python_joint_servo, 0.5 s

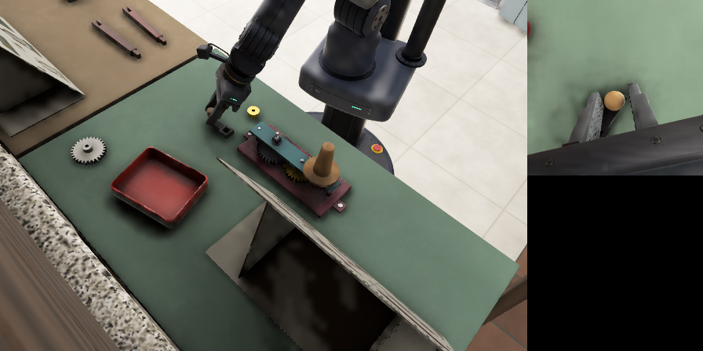R joints 17 29 107 -38 25 -110, 473 -188 29, 30 -36 -88, -82 -57 -4, 32. Torso joints 417. Base. Camera 1043 220 761, -53 -24 -81, -48 87 6
arm.servo_j([0.299, 0.503, 1.865, -0.657, 0.438, -1.919])
arm.gripper.move(0.032)
torso.move(0.417)
base.move(0.000, 0.000, 0.000)

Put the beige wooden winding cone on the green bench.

arm.servo_j([0.284, 0.433, 1.850, -0.558, 0.506, -2.034])
arm.gripper.move(0.052)
